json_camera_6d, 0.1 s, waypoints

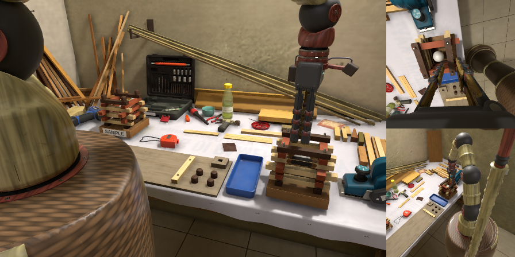R 276 7 700, 3 91 41, -49 36 -79, 33. Base. Camera 503, -3 -92 -40
{"arm": {"position": [0.276, 0.007, 0.700], "rotation": [0.870, 0.180, -0.458, -0.492, 0.364, -0.791], "gripper": 0.033}, "base": [0.000, 0.000, 0.000]}

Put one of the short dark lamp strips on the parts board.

{"arm": {"position": [0.286, 0.011, 0.699], "rotation": [0.912, 0.137, -0.386, -0.408, 0.381, -0.830], "gripper": 0.033}, "base": [0.000, 0.000, 0.000]}
